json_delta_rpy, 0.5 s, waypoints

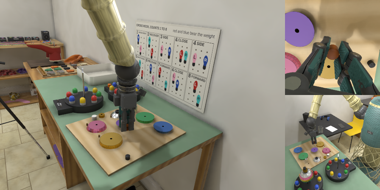R 644 -373 893, 1 0 -100, -42 -91 0, 20. Camera 214 -872 1305, 66 64 -39, 71 -70 5

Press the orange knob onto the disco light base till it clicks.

{"arm": {"position": {"x": -50.5, "y": 130.4, "z": 37.3}, "rotation": {"roll": 0.3, "pitch": 0.4, "yaw": 5.0}, "grip": 0.01}}
